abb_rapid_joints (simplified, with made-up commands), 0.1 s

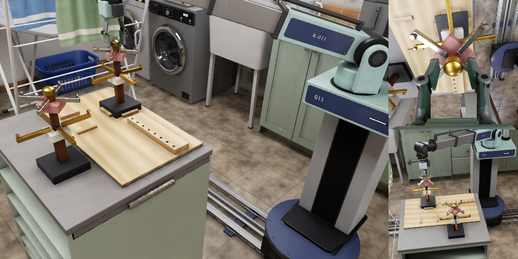R joints 46 104 198 197 0 -104 -131, 629 -593 266, 0 0 -100, -100 9 0, 44. Torso joints 654. Base. Camera 1222 390 635, -60 -60 -53, -72 69 4
MoveAbsJ [45.7,104.2,198.1,196.9,0.0,-104.2,-130.7], v10, fine, tool0;
g_MoveTo 44.1;
Set_torso [654.4];
Set_base [0.0,0.0,0.0];

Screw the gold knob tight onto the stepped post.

MoveAbsJ [45.7,104.2,198.1,196.9,0.0,-104.2,-106.7], v10, fine, tool0;
g_MoveTo 26.1;
